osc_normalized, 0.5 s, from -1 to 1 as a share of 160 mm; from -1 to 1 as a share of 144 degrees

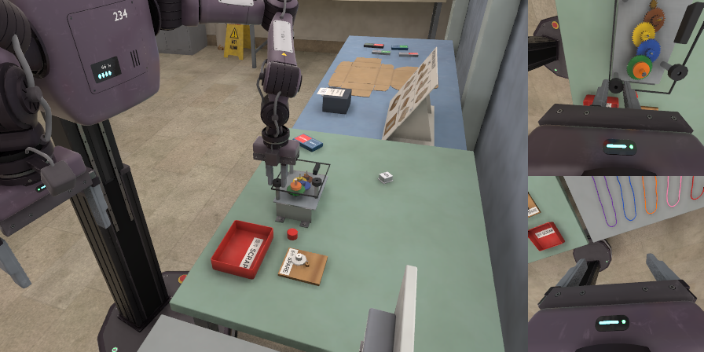R 417 -359 360, 0 0 -100, 0 -100 0, 110. L 411 191 111, 0 0 -100, 97 24 0, 26. Base. Camera 845 -512 711, -46 68 -58, 85 53 -5

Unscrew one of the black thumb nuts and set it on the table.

[0.000, 0.000, 0.000, 0.000, 0.000, 0.000, -1.00, -0.003, -0.002, 0.001, 0.000, -0.001, 0.440, 1.00, 0.000, 0.000, 0.000]
